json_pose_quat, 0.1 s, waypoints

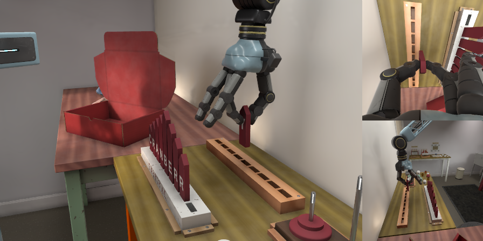R 647 443 172, -4 -6 -100, -63 -77 8, 5, tips 0 -16 175, 30 103 173, 0 12 177, -30 100 174. Base. Camera 933 -273 385, -52 80 -28, 84 54 -3
{"arm": {"position": [0.647, 0.443, 0.172], "rotation": [0.037, 0.941, -0.337, -0.010], "gripper": 0.005, "thumb": [0.000, -0.016, 0.175], "index": [0.030, 0.103, 0.173], "middle": [0.000, 0.012, 0.177], "ring": [-0.030, 0.100, 0.174]}, "base": [0.000, 0.000, 0.000]}

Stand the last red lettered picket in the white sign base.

{"arm": {"position": [0.659, 0.344, 0.188], "rotation": [0.039, 0.941, -0.337, -0.012], "gripper": 0.000, "thumb": [0.000, 0.009, 0.162], "index": [0.030, 0.109, 0.169], "middle": [0.000, -0.028, 0.153], "ring": [-0.030, 0.098, 0.176]}}
